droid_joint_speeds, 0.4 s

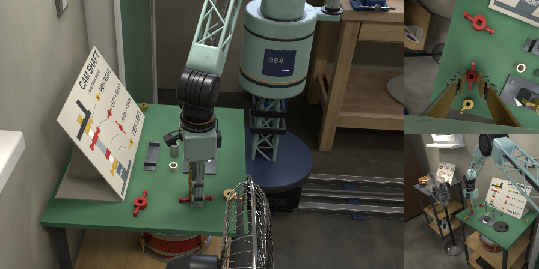R joints 19 60 76 0 44 61, 925 -302 26, 0 0 -100, -98 -18 0, 35. Torso joints 153. Camera 1955 -280 979, -81 -1 -59, -3 100 3

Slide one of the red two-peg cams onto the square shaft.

[0.01, -0.16, 0.09, 0.00, 0.07, 0.02, 0.86, 0.000]
